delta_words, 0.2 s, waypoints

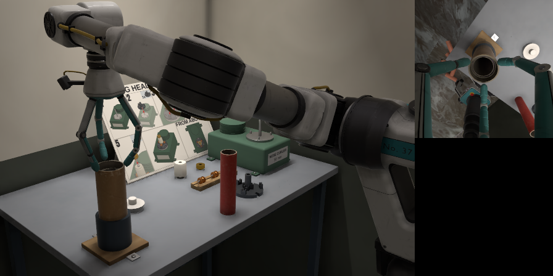R -212 361 912, -1 100 0, 54 0 84, 60, tips 0 -36 199, 31 18 199, -32 19 199. Base. Camera 575, 0 32 95, 100 0 0

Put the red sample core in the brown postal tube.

R right 5 up 19 away 4 open 1t500500500i500499500m500500500 B500500500
